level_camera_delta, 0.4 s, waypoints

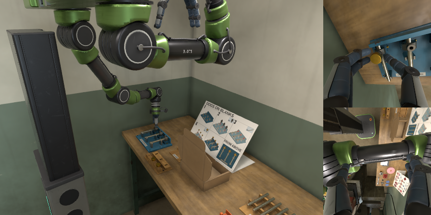R 49 11 684, 0 100 0, 80 0 60, 126, tips 0 -75 146, 12 74 147, -12 74 147. L -43 700 1351, -2 97 25, 8 25 -97, 30, tips 0 24 146, 12 -23 146, -12 -23 147. Base. Camera 1642, 0 39 92, 100 0 0

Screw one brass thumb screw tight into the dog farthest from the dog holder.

R500500500500500500500 L502500500499378499499t500500500i500500501m500501500 B500500500
